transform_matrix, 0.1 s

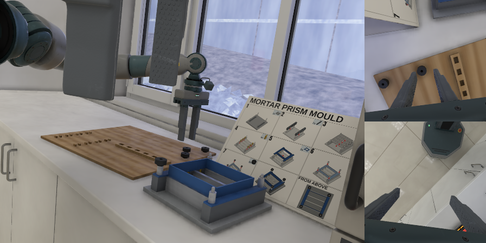R 496 -163 347, 0 0 -100, 0 100 0, 128. L 384 723 92, 0 -1 -100, -58 -82 1, 43. Base. Camera 575 -384 361, -19 96 -19, 97 21 13
right matrix: -1.000 0.000 -0.002 0.496 0.000 1.000 -0.001 -0.163 0.002 -0.001 -1.000 0.347; gripper: 0.128
left matrix: 0.818 -0.576 0.002 0.384 -0.575 -0.818 -0.009 0.723 0.007 0.006 -1.000 0.092; gripper: 0.043
base: 0.000 0.000 0.000

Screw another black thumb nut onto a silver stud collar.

right matrix: -1.000 0.000 -0.001 0.496 0.000 1.000 0.000 -0.164 0.001 0.000 -1.000 0.347
left matrix: 0.902 -0.431 0.003 0.384 -0.431 -0.902 0.003 0.737 0.002 -0.004 -1.000 0.062
